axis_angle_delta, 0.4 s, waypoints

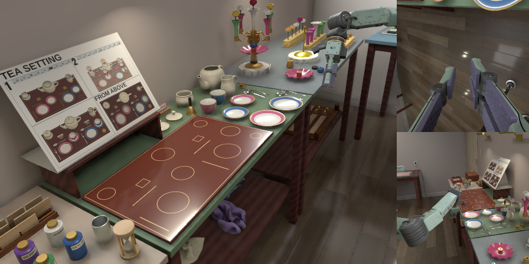R 579 210 127, -17 59 -79, 22 -76 -61, 21. Base. Camera 35 1426 643, 64 -59 -49, -71 -70 -9

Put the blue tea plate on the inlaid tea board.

position: 3.3 -1.4 -2.2; rotation: 0.40 0.04 -0.92 27.2
